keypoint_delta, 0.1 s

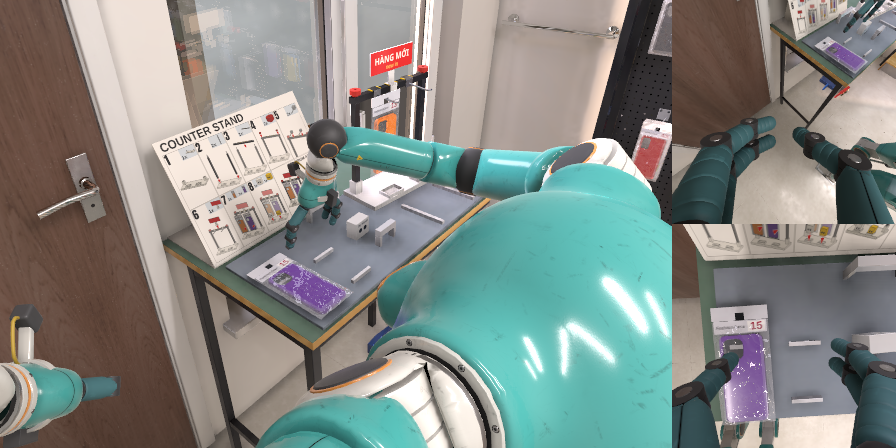R -72 602 886, -19 96 20, 66 -3 75, 101, tips 0 -60 146, 12 59 147, -12 58 147. L -304 468 378, -5 74 67, 100 0 8, 18, tips 0 18 145, 12 -17 147, -12 -16 147. Base. Camera 713, -2 55 83, 100 3 0

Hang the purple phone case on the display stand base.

R461508481526504470523509472t500500500i500501500m500501500 L500500500496500500505500500t500500500i500501500m500500500 B500500500
